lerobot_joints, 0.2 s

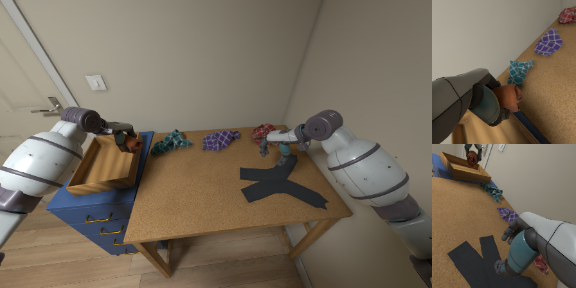R joints 37 47 -12 115 60 -80 -5, 635 -303 994, 0 0 -100, 82 57 0, 55, tips 21 20 153, 30 96 155, 6 96 154. L joints 55 44 -26 92 51 -73 4, 791 352 976, -1 1 -100, -95 30 1, 13, tips 21 -42 152, 30 -74 153, 6 -77 153. Torso joints 523. Base. Head -6 41. Camera 167 -8 1505, 75 -8 -66, -10 -99 0
{"right_j1.pos": 36.6, "right_j2.pos": 47.5, "right_j3.pos": -12.1, "right_j4.pos": 115.4, "right_j5.pos": 59.6, "right_j6.pos": -79.6, "right_j7.pos": -4.6, "right_grip.pos": 46, "right_thumb_x.pos": 21.1, "right_thumb_y.pos": 20.3, "right_thumb_z.pos": 152.9, "right_index_x.pos": 30.2, "right_index_y.pos": 95.8, "right_index_z.pos": 154.6, "right_middle_x.pos": 5.9, "right_middle_y.pos": 96.1, "right_middle_z.pos": 154.5, "left_j1.pos": 54.5, "left_j2.pos": 44.0, "left_j3.pos": -26.3, "left_j4.pos": 92.0, "left_j5.pos": 51.2, "left_j6.pos": -72.8, "left_j7.pos": 3.8, "left_grip.pos": 11, "left_thumb_x.pos": 21.3, "left_thumb_y.pos": -42.3, "left_thumb_z.pos": 151.6, "left_index_x.pos": 30.0, "left_index_y.pos": -74.2, "left_index_z.pos": 153.3, "left_middle_x.pos": 5.7, "left_middle_y.pos": -76.7, "left_middle_z.pos": 153.4, "t1.pos": 523.1, "forward.pos": 0.0, "left.pos": 0.0, "turn_left.pos": 0.0, "pan.pos": -5.8, "tilt.pos": 41.3}

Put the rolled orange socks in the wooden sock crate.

{"right_j1.pos": 36.6, "right_j2.pos": 47.5, "right_j3.pos": -12.1, "right_j4.pos": 115.4, "right_j5.pos": 59.6, "right_j6.pos": -79.6, "right_j7.pos": -4.7, "right_grip.pos": 47, "right_thumb_x.pos": 21.3, "right_thumb_y.pos": 20.0, "right_thumb_z.pos": 152.9, "right_index_x.pos": 30.1, "right_index_y.pos": 95.4, "right_index_z.pos": 154.6, "right_middle_x.pos": 5.9, "right_middle_y.pos": 95.5, "right_middle_z.pos": 154.4, "left_j1.pos": 55.5, "left_j2.pos": 43.7, "left_j3.pos": -25.6, "left_j4.pos": 88.5, "left_j5.pos": 48.7, "left_j6.pos": -72.0, "left_j7.pos": 6.1, "left_grip.pos": 0, "left_thumb_x.pos": 22.2, "left_thumb_y.pos": -48.6, "left_thumb_z.pos": 150.0, "left_index_x.pos": 29.9, "left_index_y.pos": -70.5, "left_index_z.pos": 152.2, "left_middle_x.pos": 5.7, "left_middle_y.pos": -74.6, "left_middle_z.pos": 152.6, "t1.pos": 523.1, "forward.pos": 0.0, "left.pos": 0.2, "turn_left.pos": 0.0, "pan.pos": -5.8, "tilt.pos": 41.3}
